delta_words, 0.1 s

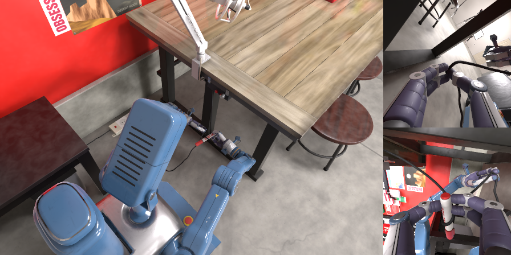R 151 1107 761, -70 -5 72, 10 98 16, 11, tips 0 -15 129, 12 12 130, -12 13 131. L 110 1242 875, 85 26 -45, -10 -76 -64, 0, tips 0 8 146, 12 -6 148, -12 -2 145. Camera 1491, 3 81 58, 100 -3 0

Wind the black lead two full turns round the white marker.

R right 2 up 1 near 3 tipaway 1 cw 1 tipleft 2 close 11t500521486i500483490m500482489 L right 31 down 26 near 30 tipaway 1 ccw 3 tipright 3t500461469i500533478m500527482
